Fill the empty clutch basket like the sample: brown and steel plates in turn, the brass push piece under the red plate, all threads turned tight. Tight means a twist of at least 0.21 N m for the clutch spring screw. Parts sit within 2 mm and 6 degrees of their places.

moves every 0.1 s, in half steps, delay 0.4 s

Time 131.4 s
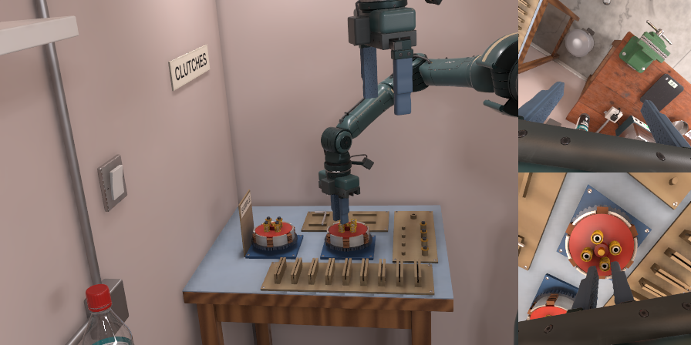C518 R537662626498600500554501416019e596576662 L541551465500600500518500402110e612516448

R572490472500498500500
R591500466500498500500
R599512464500498500500
R598522465500498500500
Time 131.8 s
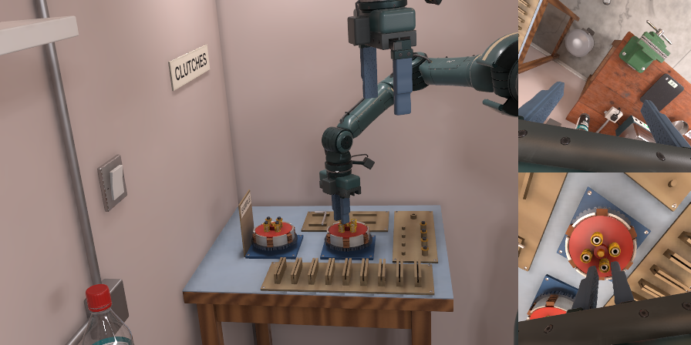C518 R542661624499600500554501416019e598575663 L541551465500600500519500402110e612516448

R598532465500496500500
R595534465
R588534469
R578530473499498499500
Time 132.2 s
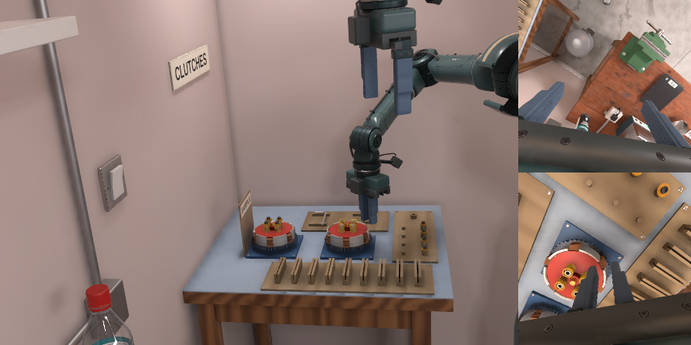C518 R560662617498600500556501417019e607575667 L541551465500600500519500402110e612516448

R558522480
R536514486
R517508492
hold
